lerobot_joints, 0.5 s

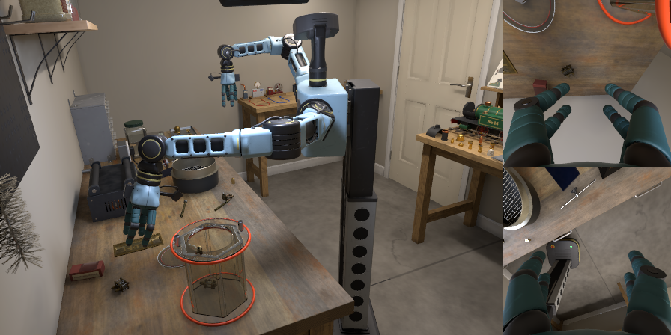R joints -15 133 24 99 -49 87 -68, 438 -333 300, -1 0 -100, 1 -100 0, 112, tips 19 -66 131, 19 66 131, -19 66 131, -19 -66 131. L joints 117 74 -118 70 -98 72 118, 530 611 174, 28 29 -92, -52 85 11, 48, tips 19 32 131, 19 -32 131, -19 -32 131, -19 33 132. Torso joints 751. Base. Camera 139 1324 642, 12 -92 -38, -99 -11 -6
{"right_j1.pos": -15.3, "right_j2.pos": 133.0, "right_j3.pos": 23.5, "right_j4.pos": 98.6, "right_j5.pos": -48.9, "right_j6.pos": 86.9, "right_j7.pos": -68.2, "right_grip.pos": 100, "right_thumb_x.pos": 18.6, "right_thumb_y.pos": -65.9, "right_thumb_z.pos": 131.1, "right_index_x.pos": 18.6, "right_index_y.pos": 65.7, "right_index_z.pos": 131.2, "right_middle_x.pos": -18.6, "right_middle_y.pos": 65.7, "right_middle_z.pos": 131.2, "right_ring_x.pos": -18.6, "right_ring_y.pos": -65.7, "right_ring_z.pos": 131.2, "left_j1.pos": 116.7, "left_j2.pos": 73.5, "left_j3.pos": -118.4, "left_j4.pos": 70.4, "left_j5.pos": -98.5, "left_j6.pos": 72.5, "left_j7.pos": 117.5, "left_grip.pos": 43, "left_thumb_x.pos": 18.6, "left_thumb_y.pos": 32.4, "left_thumb_z.pos": 131.3, "left_index_x.pos": 18.6, "left_index_y.pos": -32.0, "left_index_z.pos": 131.1, "left_middle_x.pos": -18.6, "left_middle_y.pos": -32.2, "left_middle_z.pos": 131.3, "left_ring_x.pos": -18.6, "left_ring_y.pos": 32.6, "left_ring_z.pos": 131.5, "t1.pos": 750.7, "forward.pos": 0.0, "left.pos": 0.0, "turn_left.pos": 0.0}

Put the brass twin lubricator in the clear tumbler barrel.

{"right_j1.pos": -15.2, "right_j2.pos": 133.0, "right_j3.pos": 23.5, "right_j4.pos": 98.7, "right_j5.pos": -48.9, "right_j6.pos": 86.9, "right_j7.pos": -68.2, "right_grip.pos": 100, "right_thumb_x.pos": 18.6, "right_thumb_y.pos": -65.8, "right_thumb_z.pos": 131.2, "right_index_x.pos": 18.6, "right_index_y.pos": 65.7, "right_index_z.pos": 131.2, "right_middle_x.pos": -18.6, "right_middle_y.pos": 65.7, "right_middle_z.pos": 131.2, "right_ring_x.pos": -18.6, "right_ring_y.pos": -65.7, "right_ring_z.pos": 131.2, "left_j1.pos": 97.3, "left_j2.pos": 61.8, "left_j3.pos": -122.0, "left_j4.pos": 65.5, "left_j5.pos": -113.3, "left_j6.pos": 49.2, "left_j7.pos": 167.1, "left_grip.pos": 44, "left_thumb_x.pos": 18.6, "left_thumb_y.pos": 32.6, "left_thumb_z.pos": 131.4, "left_index_x.pos": 18.6, "left_index_y.pos": -32.4, "left_index_z.pos": 131.1, "left_middle_x.pos": -18.6, "left_middle_y.pos": -32.5, "left_middle_z.pos": 131.4, "left_ring_x.pos": -18.6, "left_ring_y.pos": 33.0, "left_ring_z.pos": 131.6, "t1.pos": 750.8, "forward.pos": 0.0, "left.pos": 0.0, "turn_left.pos": 0.0}
